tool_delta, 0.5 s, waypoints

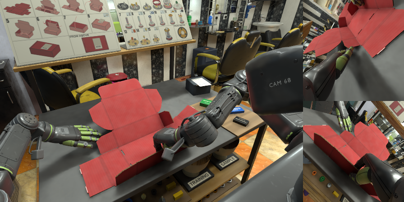R 23 467 441, -6 99 13, -68 -14 72, 0, tips 15 41 123, 17 54 124, 4 52 124, -12 49 122, -28 51 110. L -317 497 505, -9 97 23, -85 4 -52, 29, tips 56 -104 74, 27 -141 100, 4 -154 102, -18 -145 98, -40 -123 85. Base. Camera 1366, -2 49 87, 100 3 0

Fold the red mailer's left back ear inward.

R497509506526506506501t504527487i503485494m501492496r501496498l500501500 L500500501500500500501t500500500i500497496m500500500r500500500l500500500 B500500500
